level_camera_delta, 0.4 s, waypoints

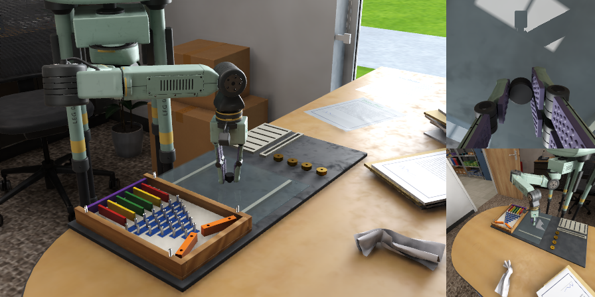R 8 619 1200, 0 100 0, -99 0 17, 22. Base. Camera 668, -1 42 91, 100 1 0

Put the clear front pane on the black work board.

R500500500500498500515 B500500500
